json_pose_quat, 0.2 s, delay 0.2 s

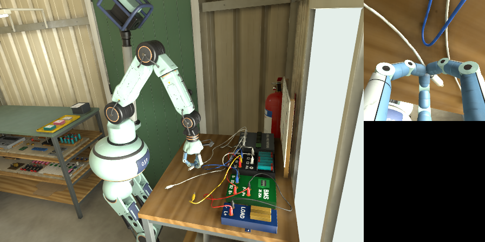R 387 -47 31, -1 0 -100, -15 -99 0, 0, tips 0 -5 134, 10 6 133, -6 3 135. Base. Camera 714 -1019 711, -33 86 -39, 94 32 -9
{"arm": {"position": [0.387, -0.047, 0.031], "rotation": [0.001, 0.997, -0.074, -0.003], "gripper": 0.000, "thumb": [0.000, -0.005, 0.134], "index": [0.010, 0.006, 0.133], "middle": [-0.006, 0.003, 0.135]}, "base": [0.000, 0.000, 0.000]}

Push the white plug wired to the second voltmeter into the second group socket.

{"arm": {"position": [0.387, -0.047, 0.081], "rotation": [0.001, 0.997, -0.074, -0.004], "thumb": [0.000, 0.001, 0.130], "index": [0.003, 0.002, 0.128], "middle": [0.004, -0.003, 0.127]}}
